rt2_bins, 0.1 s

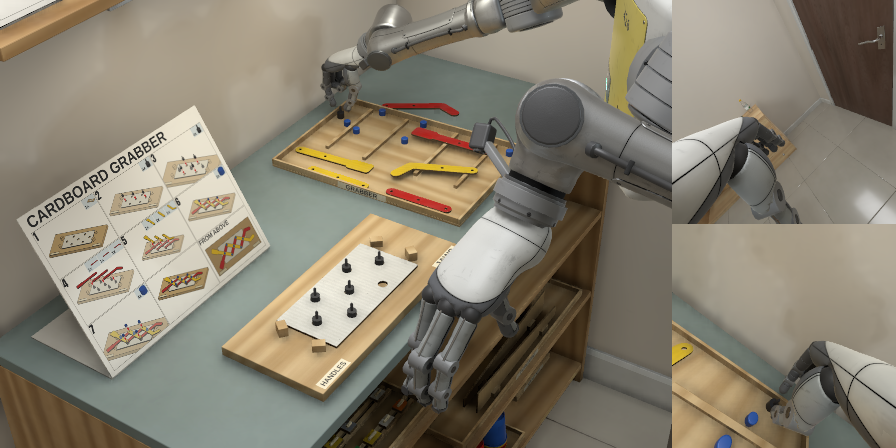R 578 -761 41, 6 -3 -100, 88 -46 6, 9, tips 16 32 134, 16 69 135, 7 47 80, -10 44 71. L 326 506 480, 0 0 -100, -64 -76 0, 104, tips 9 10 133, 25 -112 135, 6 -113 135, -11 -113 131. Base. Camera 345 1254 1159, 10 -81 -58, -99 -10 -4

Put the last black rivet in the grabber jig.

0 128 127 127 128 128 128 243 128 128 128 128 128 128 128 128 128 128 128 128 128 128 128 128 128 128 0 128 128 128 128 128 128 128 128 128 128 128 128 128 128 128
